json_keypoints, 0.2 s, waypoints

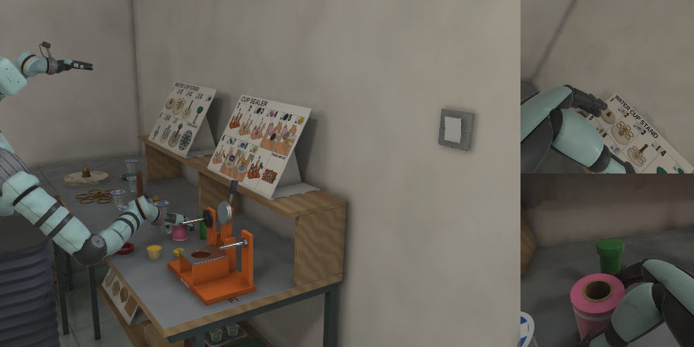R 619 -105 51, 42 59 -69, 82 -57 0, 74, tips 12 -4 105, 18 83 105, 3 83 105. L 447 329 597, 87 -47 -15, -47 -88 4, 81, tips 13 10 103, 18 -89 104, 3 -89 105. Base. Camera -50 -1712 731, 51 81 -27, 85 -53 0
{"right": {"points": [569.1, -176.7, 134.0, 580.4, -78.3, 51.4, 657.7, -132.6, 51.3], "thumb": [12.4, -4.4, 104.5], "index": [17.8, 82.8, 105.4], "middle": [3.3, 82.5, 105.3]}, "left": {"points": [342.3, 385.0, 614.7, 423.4, 284.5, 599.1, 470.5, 373.3, 595.5], "thumb": [12.7, 10.3, 103.3], "index": [17.8, -89.0, 104.3], "middle": [3.4, -89.5, 105.3]}, "base": [0.0, 0.0, 0.000]}

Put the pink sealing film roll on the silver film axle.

{"right": {"points": [569.1, -177.5, 133.5, 581.1, -78.9, 51.5, 657.3, -132.4, 51.4], "thumb": [12.4, -2.9, 104.5], "index": [17.7, 81.8, 105.4], "middle": [3.3, 81.1, 105.3]}, "left": {"points": [342.4, 384.9, 614.6, 423.5, 284.3, 599.1, 470.6, 373.1, 595.4]}, "base": [0.0, 0.2, 0.000]}
